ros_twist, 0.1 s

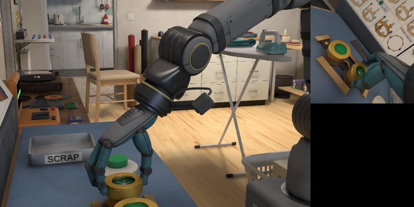R 488 78 62, -2 0 -100, 99 13 -2, 49, tips 12 9 104, 18 71 105, 3 71 105. Camera 585 606 306, -26 -94 -23, -96 26 1

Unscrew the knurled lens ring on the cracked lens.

twist: {linear: {x: 0.001, y: 0.004, z: -0.003}, angular: {x: 0.08, y: -0.02, z: 1.29}}
gripper: {position: 0.034}
thumb: {thumb_x: 0.002, thumb_y: -0.026, thumb_z: 0.011}
index: {index_x: 0.000, index_y: 0.020, index_z: 0.005}
middle: {middle_x: -0.002, middle_y: 0.013, middle_z: 0.002}
